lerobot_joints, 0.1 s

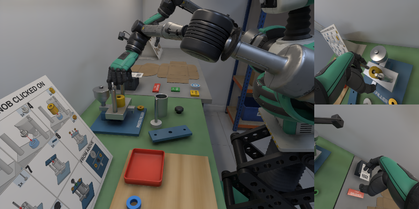R joints 123 51 -85 96 -102 85 -133, 590 -213 271, 0 0 -100, 100 -5 0, 42, tips 15 18 124, 24 75 125, 6 76 125, -10 40 66, -22 39 59. L joints 122 5 -110 62 83 -99 111, 634 60 150, -1 0 -100, -49 -87 1, 46, tips 15 -5 124, 15 -88 126, 6 -44 74, -10 -40 66, -21 -39 59. Torso joints 180. Base. Camera 358 685 422, 19 -87 -46, -98 -22 2
{"right_j1.pos": 122.6, "right_j2.pos": 51.4, "right_j3.pos": -84.5, "right_j4.pos": 96.3, "right_j5.pos": -102.4, "right_j6.pos": 85.2, "right_j7.pos": -132.6, "right_grip.pos": 44, "right_thumb_x.pos": 15.0, "right_thumb_y.pos": 18.3, "right_thumb_z.pos": 124.2, "right_index_x.pos": 24.0, "right_index_y.pos": 75.5, "right_index_z.pos": 125.1, "right_middle_x.pos": 6.3, "right_middle_y.pos": 75.5, "right_middle_z.pos": 125.0, "right_ring_x.pos": -10.2, "right_ring_y.pos": 40.3, "right_ring_z.pos": 66.0, "right_little_x.pos": -21.6, "right_little_y.pos": 38.8, "right_little_z.pos": 59.4, "left_j1.pos": 122.1, "left_j2.pos": 5.0, "left_j3.pos": -110.0, "left_j4.pos": 61.8, "left_j5.pos": 82.7, "left_j6.pos": -98.9, "left_j7.pos": 111.5, "left_grip.pos": 48, "left_thumb_x.pos": 14.9, "left_thumb_y.pos": -4.7, "left_thumb_z.pos": 124.3, "left_index_x.pos": 14.8, "left_index_y.pos": -88.5, "left_index_z.pos": 125.6, "left_middle_x.pos": 5.7, "left_middle_y.pos": -43.6, "left_middle_z.pos": 74.4, "left_ring_x.pos": -9.5, "left_ring_y.pos": -40.1, "left_ring_z.pos": 65.8, "left_little_x.pos": -21.0, "left_little_y.pos": -39.0, "left_little_z.pos": 59.2, "t1.pos": 180.4, "forward.pos": 0.0, "left.pos": 0.0, "turn_left.pos": 0.0}

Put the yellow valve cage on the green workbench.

{"right_j1.pos": 122.6, "right_j2.pos": 51.5, "right_j3.pos": -84.5, "right_j4.pos": 96.3, "right_j5.pos": -102.3, "right_j6.pos": 85.2, "right_j7.pos": -132.6, "right_grip.pos": 44, "right_thumb_x.pos": 14.9, "right_thumb_y.pos": 18.0, "right_thumb_z.pos": 124.1, "right_index_x.pos": 24.1, "right_index_y.pos": 75.9, "right_index_z.pos": 125.4, "right_middle_x.pos": 6.2, "right_middle_y.pos": 76.0, "right_middle_z.pos": 125.1, "right_ring_x.pos": -10.3, "right_ring_y.pos": 40.8, "right_ring_z.pos": 65.6, "right_little_x.pos": -21.2, "right_little_y.pos": 39.4, "right_little_z.pos": 58.6, "left_j1.pos": 121.0, "left_j2.pos": 3.5, "left_j3.pos": -110.4, "left_j4.pos": 58.0, "left_j5.pos": 82.2, "left_j6.pos": -99.4, "left_j7.pos": 112.3, "left_grip.pos": 49, "left_thumb_x.pos": 14.8, "left_thumb_y.pos": -4.8, "left_thumb_z.pos": 124.3, "left_index_x.pos": 14.9, "left_index_y.pos": -89.4, "left_index_z.pos": 125.5, "left_middle_x.pos": 5.7, "left_middle_y.pos": -43.7, "left_middle_z.pos": 74.6, "left_ring_x.pos": -9.6, "left_ring_y.pos": -40.1, "left_ring_z.pos": 65.8, "left_little_x.pos": -21.6, "left_little_y.pos": -38.9, "left_little_z.pos": 58.4, "t1.pos": 180.4, "forward.pos": 0.0, "left.pos": 0.0, "turn_left.pos": 0.0}
